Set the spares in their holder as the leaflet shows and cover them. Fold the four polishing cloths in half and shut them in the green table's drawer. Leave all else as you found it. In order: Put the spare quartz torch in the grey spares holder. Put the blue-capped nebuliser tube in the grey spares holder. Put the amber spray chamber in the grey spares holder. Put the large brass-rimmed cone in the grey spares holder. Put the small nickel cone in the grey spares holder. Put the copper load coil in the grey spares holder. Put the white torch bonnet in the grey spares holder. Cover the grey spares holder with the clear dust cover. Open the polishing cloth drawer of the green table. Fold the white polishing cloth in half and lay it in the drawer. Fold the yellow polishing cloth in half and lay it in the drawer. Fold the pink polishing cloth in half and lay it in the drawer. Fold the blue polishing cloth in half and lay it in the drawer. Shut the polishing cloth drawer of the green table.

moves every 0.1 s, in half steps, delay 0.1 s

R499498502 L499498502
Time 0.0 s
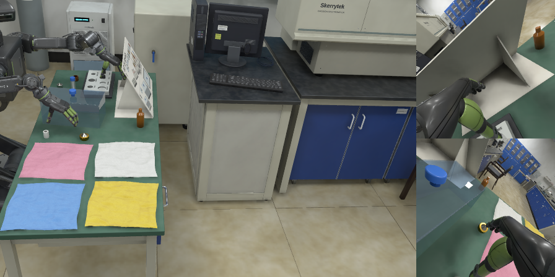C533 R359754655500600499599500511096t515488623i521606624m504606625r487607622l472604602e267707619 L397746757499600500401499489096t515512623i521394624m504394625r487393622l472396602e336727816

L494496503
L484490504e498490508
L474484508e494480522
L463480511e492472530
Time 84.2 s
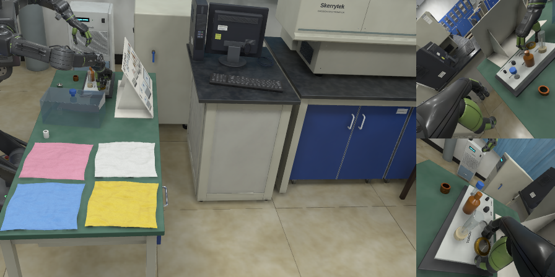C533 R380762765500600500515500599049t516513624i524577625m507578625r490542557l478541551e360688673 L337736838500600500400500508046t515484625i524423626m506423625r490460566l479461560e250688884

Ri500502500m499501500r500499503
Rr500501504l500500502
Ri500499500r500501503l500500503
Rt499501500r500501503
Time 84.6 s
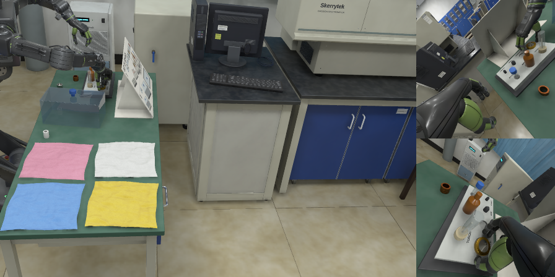C533 R380762765500600500515500599053t516513624i524581625m506580625r490541562l478539556e360688673 L337736838500600500400500508046t515484625i524423626m506423625r490460566l479461560e250688884

Rr500500502l500500503
hold
R498492499r500499501
R498482499
R498466499r500499501
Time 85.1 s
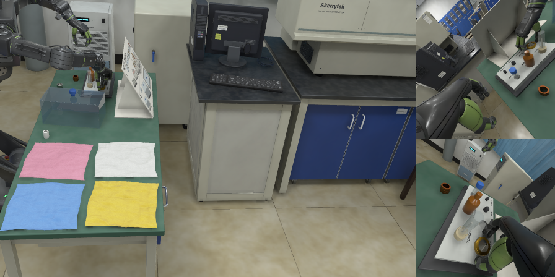C533 R380762765500600500515500599051t515513624i524580625m506580625r490541565l478539559e360688673 L337736838500600500400500508046t515484625i524423626m506423625r490460566l479461560e250688884

R498450499
R498436499
R500428500
R501426491500502500500e492466486
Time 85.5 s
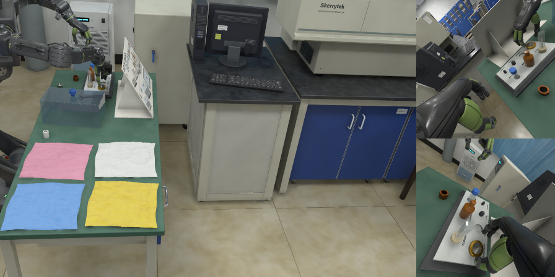C533 R380754765500600500515500599051t515513624i524580625m506580625r490540566l478539559e359684671 L337736838500600500400500508046t515484625i524423626m506423625r490460566l479461560e250688884

R498430471500506500500e483466469
R497440454500512500500e475474455
R496450440500514500500e468482447
R495460432499516502500
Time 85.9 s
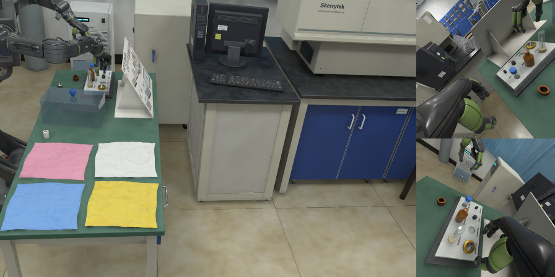C533 R380737760501600500520500598051t515513624i524580625m506580625r490540566l478539559e356677665 L337736838500600500400500508046t515484625i524423626m506423625r490460566l479461560e250688884

R495464430499518502500
R493468429500518500500
R488472428500520500500
R487476427499522502500
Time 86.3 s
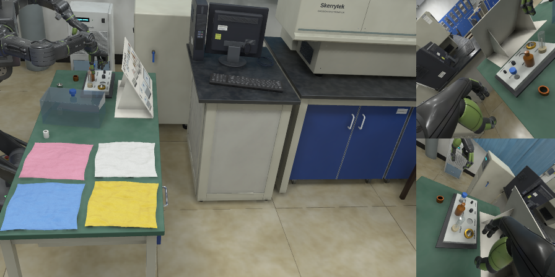C533 R379730745501600500533500595051t515513624i524580625m506580625r490540566l478539559e346676651 L337736838500600500400500508046t515484625i524423626m506423625r490460566l479461560e250688884

R487476427499522502500
R485478426500522500500
R482480427498524499500
R481484426497524501500
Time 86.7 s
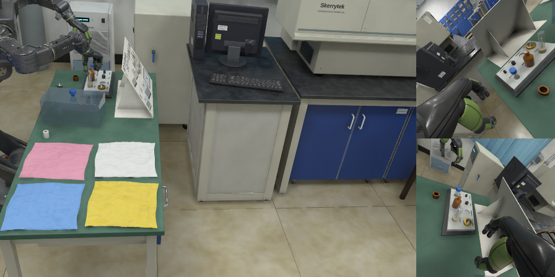C533 R376725729500600501548499588051t515513624i524580625m506580625r490540566l478539559e334679639 L337736838500600500400500508046t515484625i524423626m506423625r490460566l479461560e250688884

R480486428499524502500
R478488427500524500500t500501500i500499500m500499500
R476490426500522500500
R473494427500522500500
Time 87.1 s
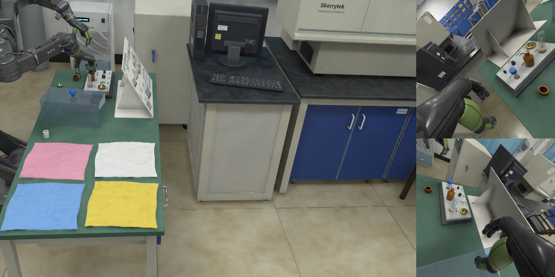C533 R372722713500600500564500577051t515514624i524580625m506580625r490540566l478539559e319685629 L337736838500600500400500508046t515484625i524423626m506423625r490460566l479461560e250688884

R472498428499522502500e425540477
R471500430497522501500e427542483
R469502431497522501500e425542489
R466502431500522500500e421540496
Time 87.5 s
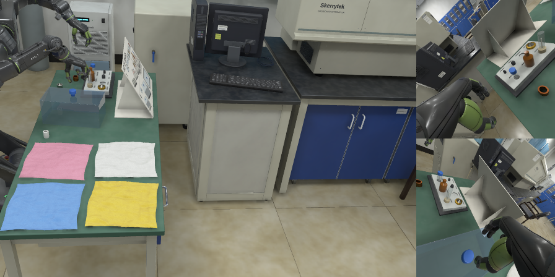C533 R366722697500600500576500565050t515514624i524579625m506579625r490540566l478539559e302694624 L337736838500600500400500508046t515484625i524423626m506423625r490460566l479461560e250688884

R466504431500520500500e419540499
R465506433499520502500e424534504
R462508434499520502500e422534510
R462510434498520499500e423534517
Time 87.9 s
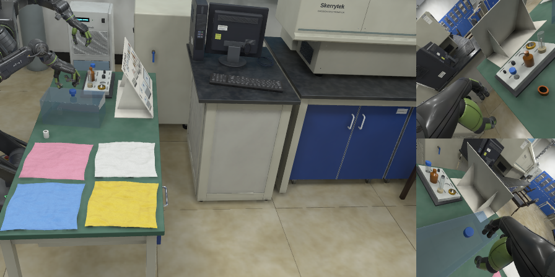C533 R358723682500600501585500552050t515514624i524579625m506579625r490540566l478539559e284702624 L337735838500600500400500508046t515484625i524423626m506423625r490460566l479461560e250688884

R464512435498520499500e423532520
R463516437499520502500e426528524
R462522438499518502500e428524528
R467534446500516500500e432524532
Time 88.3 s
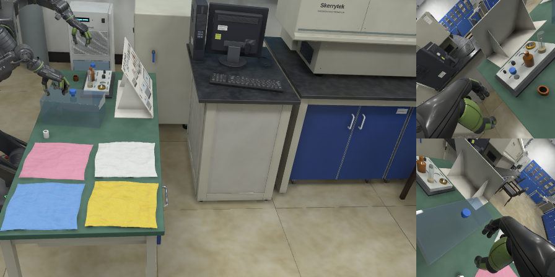C533 R350727667500600500592500538050t515514624i524579625m506579625r490540566l478539559e266710628 L337735838500600500400500508046t515484625i524423626m506423625r490460566l479461560e250688884

R472548453500514500500e436524534
R479554465497510501500e449522533
R485554475497506501500e455498522
R489552482500504500500e452436502
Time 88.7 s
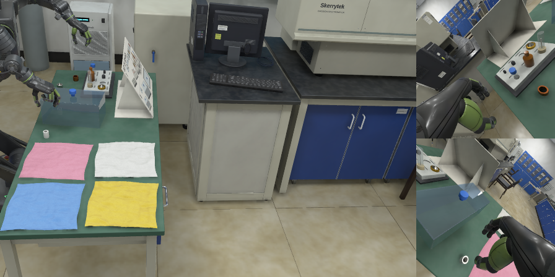C533 R344736657500600500596500528050t515514624i524579625m506579625r490540566l478539559e253715636 L337735838501600500400501508046t515484625i524423626m506423625r490460566l479461560e250688884

R490552485500504500500e457400491
R490552485498504499500e472412493
R493544489498504499500e488448497
R495532493e496478500
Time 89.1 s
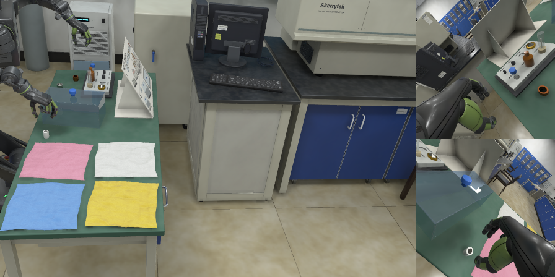C533 R341748653500600500597500526050t515514624i524579625m506579625r490540566l478539559e244699635 L337735838501600500400501508046t515484625i524423626m506423625r490460566l479461560e250688884

R498518496e497492501
R500506500
hold
hold
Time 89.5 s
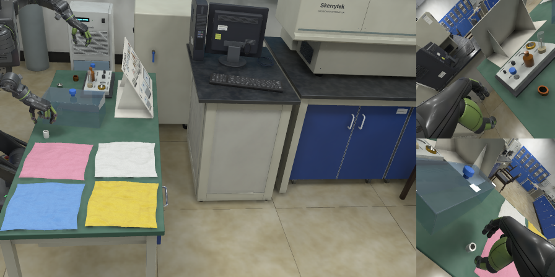C533 R341753652500600500597500524050t515514624i524579625m506579625r490540566l478539559e244696635 L337735838501600500400501508046t515484625i524423626m506423625r490460566l479461560e250688884

hold
hold
R502500504
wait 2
L500500496500504500500
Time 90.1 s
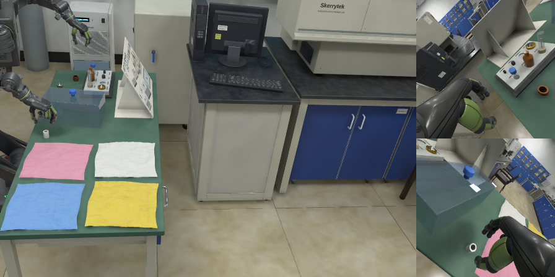C533 R341753652500600500597500525050t515514624i524579625m506579625r490540566l478539559e244696635 L337735838501600500400501508046t515484625i524423626m506423625r490460566l479461560e250688884

L498500487500508500500i500499500
L497500477500514500500
L497502470500518500500t500501500m500499500
L494504462500522500500
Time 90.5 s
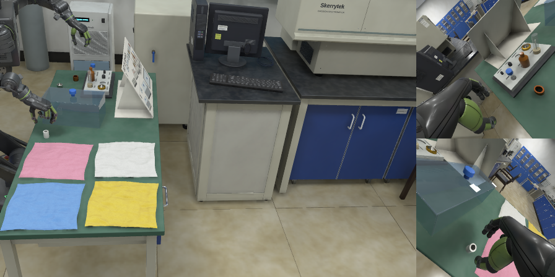C533 R341753653500600500597500525050t515514624i524579625m506579625r490540566l478539559e244696635 L337735835501600500401501514046t515484625i524422626m506423625r490460566l479461560e251688884

L493506457499526502500
L491508453499526502500
L490508450500526500500i500499500
L490510450500526500500
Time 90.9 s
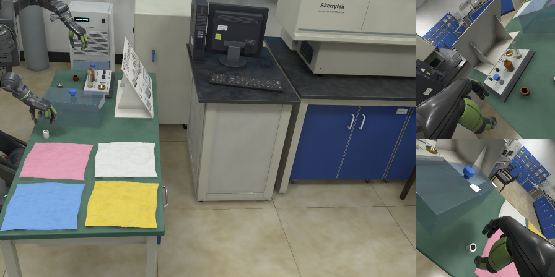C533 R341753652500600500597500525050t515514624i524579625m506579625r490540566l478539559e244696635 L335737825500600500405500532047t515485625i524422626m507422625r490460566l479461560e255689884

L490512450500528500500t500501500m500499500
L489512447500528500500
L487512446500526500500
L487514446499526502500
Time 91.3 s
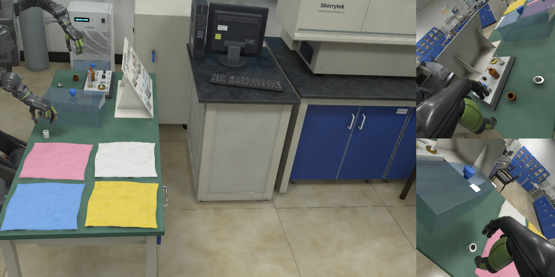C533 R341753652500600500597500525050t515514624i524579625m506579625r490540566l478539559e244696635 L332739814500600500414500551049t515485625i524421626m507421625r490460566l479461560e261691883

L487516444499526502500e539508493
L485522443500526500500e545508487
L483526442500526500500
L484530440498526499500
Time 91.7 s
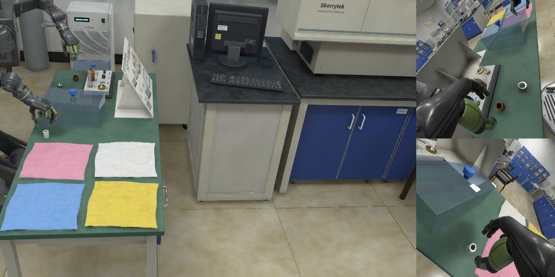C533 R341753652500600500597500525050t515514624i524579625m506579625r490540566l478539559e244696635 L329743801500600500426500567049t515485625i524421626m507421625r490460566l479461560e270693881

L482534439498526499500
L481538441500524500500
L481540441500522500500
L485538447500520500500
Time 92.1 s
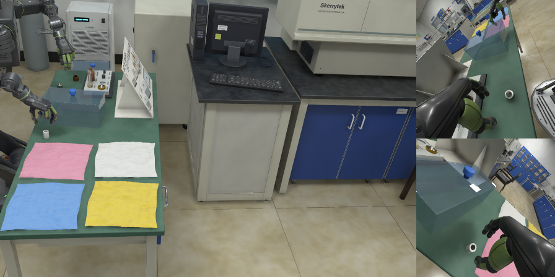C533 R341753652500600500597500525050t515514624i524579625m506579625r490540566l478539559e244696635 L325751787500600500440500580049t515485625i524421626m507421625r490460566l479461560e280698876

L487532455497518501500
L489524468497514501500
L492516479500508500500
L496508491
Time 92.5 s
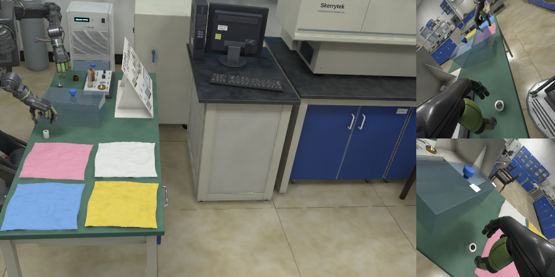C533 R341753652500600500597500525050t515514624i524579625m506579625r490540566l478539559e244696635 L322758777500600500451500587049t515485625i524421626m507421625r490460566l479461560e288705871

L498502499
hold
hold
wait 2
L502500504
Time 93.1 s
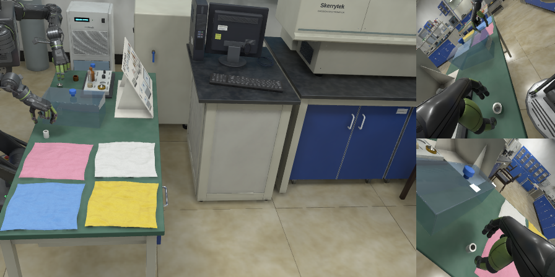C533 R341753652500600500597500525050t515514624i524579625m506579625r490540566l478539559e244696635 L321759776500600500452500588049t515485625i524421626m507421625r490460566l479461560e289706870

hold
L502500504
hold
hold
hold
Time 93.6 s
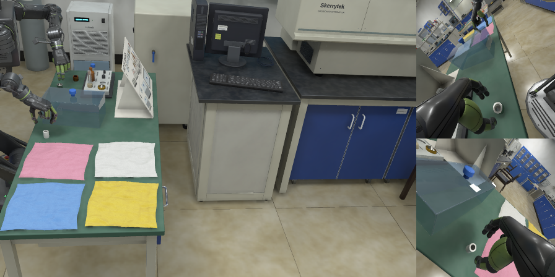C533 R341753652500600500597500525050t515514624i524579625m506579625r490540566l478539559e244696635 L322759776500600500452500588049t515485625i524421626m507421625r490460566l479461560e289706870

hold
L500504500500502500500
L498508499
L498510499
L498510499498500499500
L498510499
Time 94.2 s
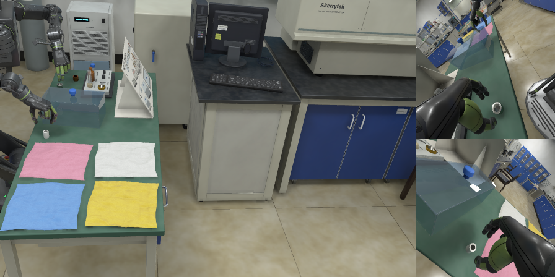C533 R341753652500600500597500525050t515514624i524579625m506579625r490540566l478539559e244696635 L322761775500600500453500588049t515485625i524421626m507421625r490460566l479461560e289707870

L499510502
L499510502
L498510499
L498510499
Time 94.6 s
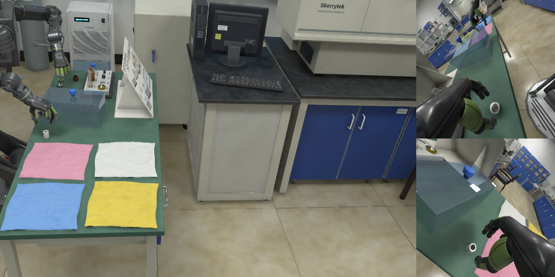C533 R341753652500600500597500525050t515514624i524579625m506579625r490540566l478539559e244696635 L321763775500600500453500588049t515485625i524421626m507421625r490460566l479461560e289708869

L500510500
L499510502e503498499
L499510502e503498499
L501510503e498504499
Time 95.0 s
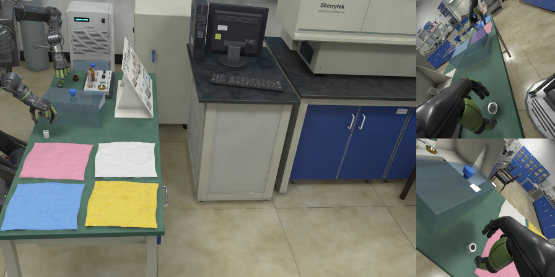C533 R341753652500600500597500525050t515514624i524579625m506579625r490540566l478539559e244696635 L321766775500600500453500588049t515485625i524421626m507421625r490460566l479461560e289709869

L502510501
L501510503
L499510502
L499510502
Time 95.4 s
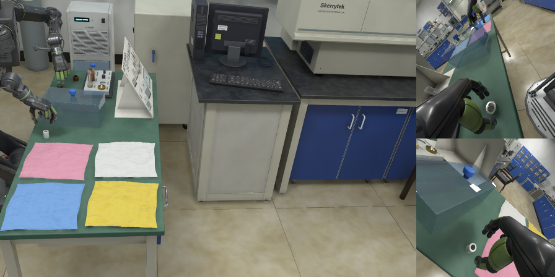C533 R341753652500600500597500525050t515514624i524579625m506579625r490540566l478539559e244696635 L321768775500600500453500588049t515485625i524421626m507421625r490460566l479461560e289711869

L501510503
L501510503
L501510503
L499508502
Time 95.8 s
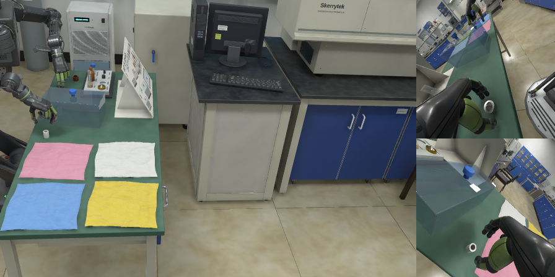C533 R341753652500600500597500525050t515514624i524579625m506579625r490540566l478539559e244696635 L321771775500600500453500588049t515485625i524421626m507421625r490460566l479461560e288712868

hold
hold
hold
L499500502t500499500m500501500
L495500501
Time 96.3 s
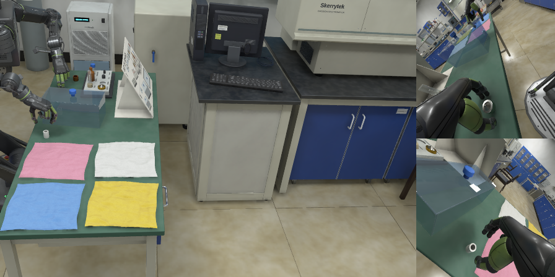C533 R341753652500600500597500525050t515514624i524579625m506579625r490540566l478539559e244696635 L321772775500600500453500588049t515485625i524421626m507421625r490460566l479461560e288713868

hold
hold
hold
R501498503 Lt500495500i500505500m500505500
hold
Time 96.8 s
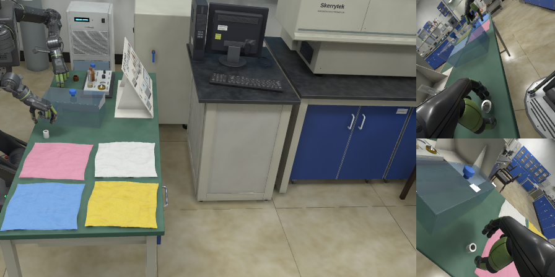C533 R341753652500600500597500525050t515514624i524579625m506579625r490540566l478539559e244696635 L320772774500600500453500588048t515484625i524421626m507422625r490460566l479461560e287713868

Lt500495500i500505500m500505500
Lt500495500i500506500m500505500
Lt500495500i500506500m500505500
Lt500495500i500506500m500505500
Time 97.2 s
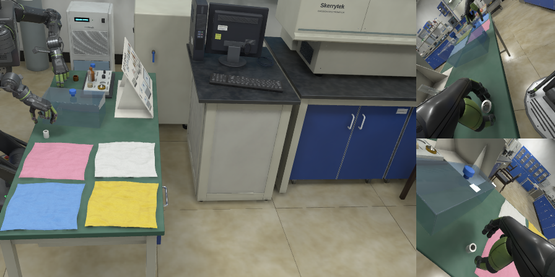C533 R341753652500600500597500525050t515514624i524579625m506579625r490540566l478539559e244696635 L320772774500600500453500588033t515478625i524429626m506429625r490460566l479461560e287713868

Lt500495500i500506500m500505500
Lt500495500i500506500m500506500
Lt500499500i500506500m500500499
Lt500494498i499502499m500502498
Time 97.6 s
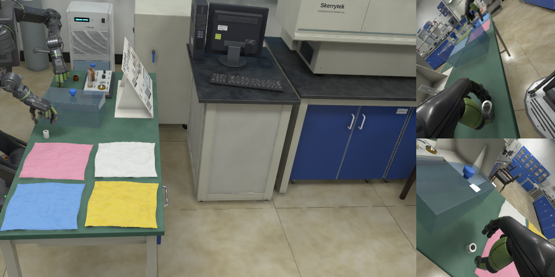C533 R341753652500600500597500525050t515514624i524579625m506579625r490540566l478539559e244696635 L320772774500600500453500588025t515475625i524436626m507433626r490460566l479461560e287713868

Lt501488497i499503498m500505498r500500498l500500498
Lt501487496i499504498r500500497
Lr500500497l501500497
Lt501489498r500500497
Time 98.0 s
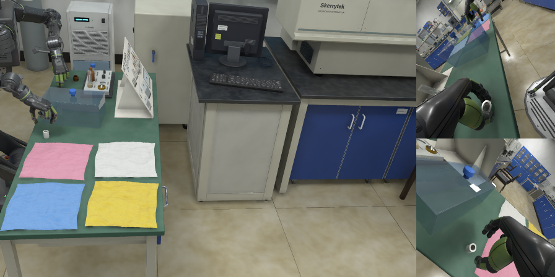C533 R341753652500600500597500525050t515514624i524579625m506579625r490540566l478539559e244696635 L320772774500600500453500588024t515473624i524435625m507433625r490460564l479461558e287713868

Li499505499m499506498r500500497l501499498
Lr500500497l501500498
Lr500500497l500500498
hold
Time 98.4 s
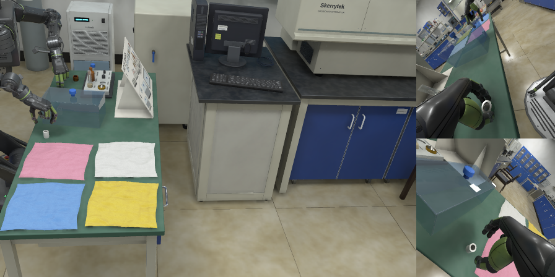C533 R341753652500600500597500525050t515514624i524579625m506579625r490540566l478539559e244696635 L320772774500600500453500588024t515473625i524435625m506433625r490460560l479460555e287713868

Lt501489497m500506498r500499497l500500498
L501492503t501488497i499506498l500499498
L501482503m500507498l500499498
L502468501t500488497r499499499
L503456502l500499499
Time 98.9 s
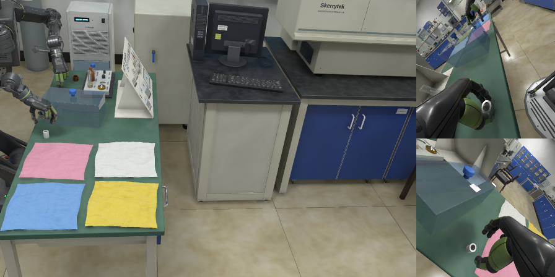C533 R341753652500600500597500525050t515514624i524579625m506579625r490540566l478539559e244696635 L320770775500600500453500588023t515473625i524436625m506433625r491459557l479460552e288712869

L510442503t500487497r500498499
L516434505t501485496i499507498m500508497l500499499
L523432504500502500500
L532436505500504500500
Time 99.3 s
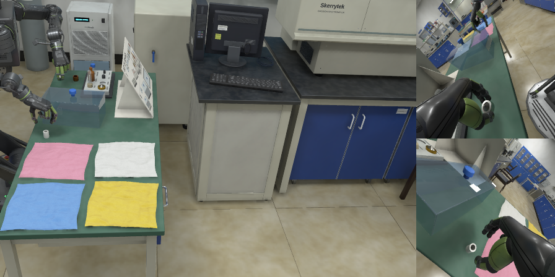C533 R341753652500600500597500525050t515514624i524579625m506579625r490540566l478539559e244696635 L322759775500600500453501588023t515473625i524436625m506433625r490458556l478458551e290705870

L543442506500506500500
L551448509500508500500
L557456510500510500500
L561460510500510500500
